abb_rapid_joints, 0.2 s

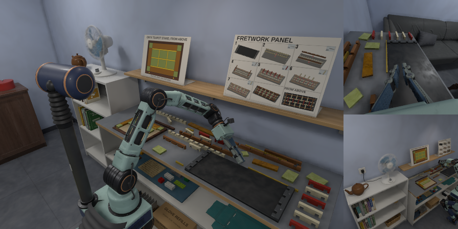R joints -3 32 -17 90 -49 73 -89, 493 -303 61, -23 -79 -57, -94 3 35, 12. Torso joints 118. Base. Camera -290 -642 694, 64 64 -43, 69 -72 -4
MoveAbsJ [-3.2,32.5,-16.8,89.7,-48.9,73.2,-88.8], vmax, fine, tool0;
g_MoveTo 12.4;
Set_torso [118.2];
Set_base [0.0,0.0,0.0];

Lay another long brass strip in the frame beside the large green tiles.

MoveAbsJ [-3.2,32.5,-16.8,89.7,-49.0,73.2,-88.7], vmax, fine, tool0;
Set_base [0.0,-31.9,-0.1];
